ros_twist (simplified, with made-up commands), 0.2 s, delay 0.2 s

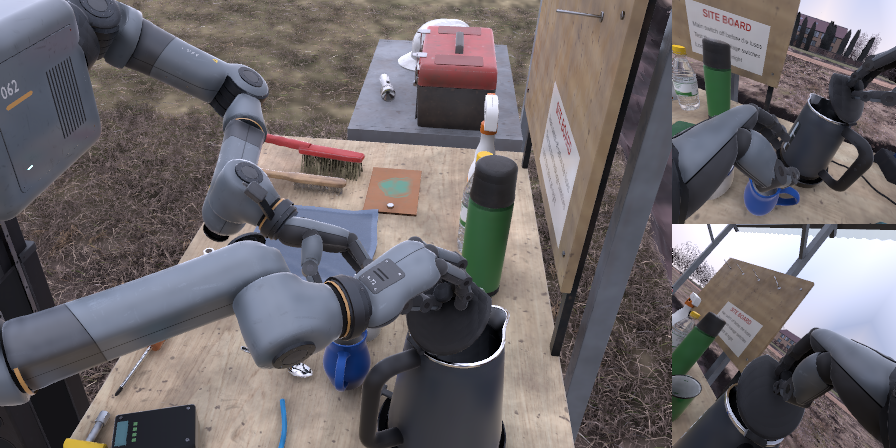R 706 -186 283, 54 45 -71, 55 45 71, 8, tips 16 34 123, 24 57 125, 6 60 125, -13 53 121. L 580 -92 181, 40 -68 -61, -86 -51 1, 40, tips 16 -18 123, 26 -75 125, 6 -75 125, -15 -75 121. Camera 685 -755 761, -14 81 -56, 99 17 -1

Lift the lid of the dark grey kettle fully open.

right_twist: {linear: {x: -0.035, y: -0.033, z: 0.010}, angular: {x: 0.42, y: -0.50, z: -0.04}}
right_gripper: {position: 0.000}
right_thumb: {thumb_x: 0.000, thumb_y: 0.000, thumb_z: 0.000}
right_index: {index_x: 0.000, index_y: 0.000, index_z: 0.000}
right_middle: {middle_x: 0.000, middle_y: 0.000, middle_z: 0.000}
right_ring: {ring_x: 0.000, ring_y: 0.000, ring_z: 0.000}
left_twist: {linear: {x: -0.028, y: 0.190, z: -0.034}, angular: {x: -0.06, y: -0.03, z: -0.12}}
left_gripper: {position: 0.040}
left_thumb: {thumb_x: 0.000, thumb_y: 0.000, thumb_z: 0.000}
left_index: {index_x: 0.000, index_y: 0.000, index_z: 0.000}
left_middle: {middle_x: 0.000, middle_y: 0.000, middle_z: 0.000}
left_ring: {ring_x: 0.000, ring_y: 0.000, ring_z: 0.000}
